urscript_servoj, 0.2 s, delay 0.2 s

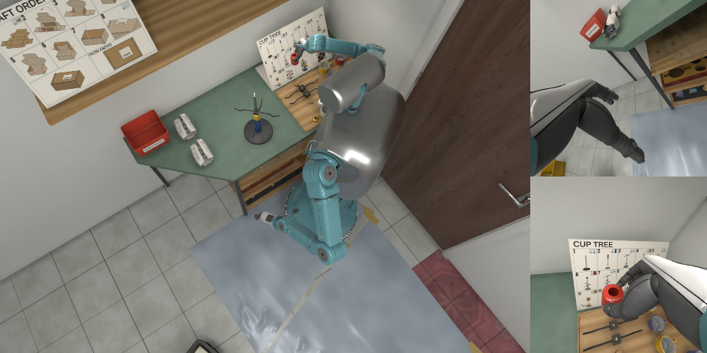R joints 5 52 -3 130 26 -97 102, 415 -383 1084, 32 28 -91, 39 -91 -15, 20, tips 16 23 124, 15 70 125, 7 45 63. L joints -45 40 -5 108 -5 -22 44, 189 360 800, 0 0 -100, -100 0 0, 96, tips 15 12 123, 21 -106 124, 4 -106 125. Torso joints 456. Base. Camera -52 740 2586, 19 -31 -93, -89 -46 -3
servoj([0.0862, 0.9074, -0.0463, 2.2637, 0.4576, -1.6981, 1.7815]) # right
rq_move(202) # right
set_thumb([0.016, 0.023, 0.124]) # right
set_index([0.015, 0.070, 0.125]) # right
set_middle([0.007, 0.045, 0.063]) # right
servoj([-0.7939, 0.6902, -0.0906, 1.8828, -0.0832, -0.3867, 0.7716]) # left
rq_move(0) # left
set_thumb([0.015, 0.012, 0.123]) # left
set_index([0.021, -0.106, 0.124]) # left
set_middle([0.004, -0.106, 0.125]) # left
set_torso([0.456])
set_base([0.000, 0.000, 0.0000])

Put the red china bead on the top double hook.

servoj([0.3777, 0.8102, -0.2201, 2.2510, 0.5783, -1.7164, 1.6188]) # right
rq_move(243) # right
set_thumb([0.017, 0.035, 0.122]) # right
set_index([0.017, 0.057, 0.122]) # right
servoj([-0.7952, 0.6906, -0.0896, 1.8833, -0.0831, -0.3857, 0.7720]) # left
set_base([0.000, 0.000, -0.0001])
